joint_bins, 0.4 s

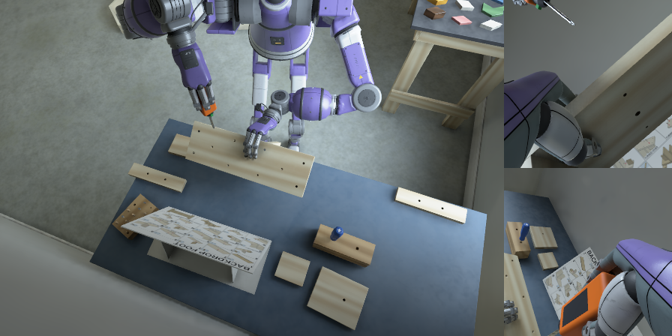R joints 144 41 -72 90 94 -93 28, 516 -135 522, 0 0 -100, 91 42 0, 34, tips 1 21 122, 19 68 125, 6 73 126, -13 73 121. L joints 81 30 -94 119 -44 -71 85, 515 -51 201, 83 -20 -53, -45 33 -83, 12, tips 14 -32 125, 20 -60 125, 5 -59 125, -12 -55 121. Torso joints 420. Base. Camera 1005 95 1194, -40 -12 -91, -12 99 -8

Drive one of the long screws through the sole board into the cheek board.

128 128 128 128 128 128 128 50 128 128 128 128 128 128 128 128 128 128 128 128 159 118 149 120 253 130 93 0 128 128 128 128 128 128 128 128 128 128 128 128 127 128 128 128
